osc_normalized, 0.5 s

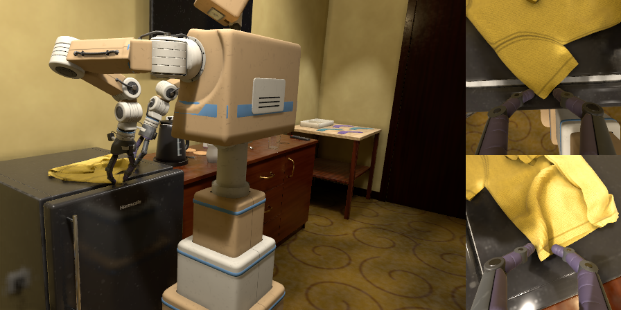R 475 3 874, 15 38 -91, 92 -38 0, 26, tips 0 -22 146, 0 21 147. L 330 195 865, 20 0 -98, -1 -100 0, 30, tips 0 24 146, 0 -23 147. Base. Camera -649 954 1232, 55 -81 -22, -82 -57 5

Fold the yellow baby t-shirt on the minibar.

[0.000, 0.000, 0.000, 0.000, 0.000, 0.000, 0.57, 0.000, 0.000, 0.000, 0.000, 0.000, 0.000, 0.004, -0.003, -0.024, 0.000, 0.000, 0.000, 0.51, 0.000, 0.000, 0.000, 0.000, 0.000, 0.000, 0.000, 0.000, 0.000]
